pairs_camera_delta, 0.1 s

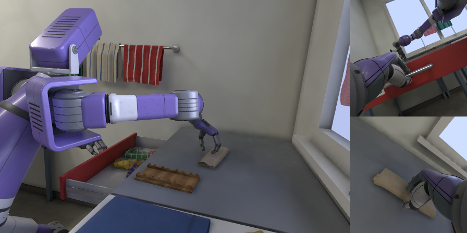R 151 144 1006, 0 98 21, 91 8 -41, 34, tips 15 23 125, 21 72 125, 4 71 125, -12 72 122. L -373 203 1134, 60 74 -31, -66 67 33, 0, tips 14 -45 122, 21 -55 125, 4 -51 123, -12 -48 120. Base. Camera 1157, 6 -98 -21

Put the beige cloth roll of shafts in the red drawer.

R: position x=+0 y=+3 z=+1 grip=+1 thumb thumb_x=+0 thumb_y=+0 thumb_z=+0 index index_x=+0 index_y=+0 index_z=+0 middle middle_x=+0 middle_y=-1 middle_z=+0 ring ring_x=+0 ring_y=-1 ring_z=+0 | L: position x=-1 y=-2 z=+0 rotation rx=+0.1 ry=+0.1 rz=+0.0 thumb thumb_x=+2 thumb_y=-15 thumb_z=-7 index index_x=-1 index_y=+8 index_z=-3 middle middle_x=+1 middle_y=+2 middle_z=+0 ring ring_x=+0 ring_y=+0 ring_z=+0 | base forward=+0 left=+0 turn_left=+0.0
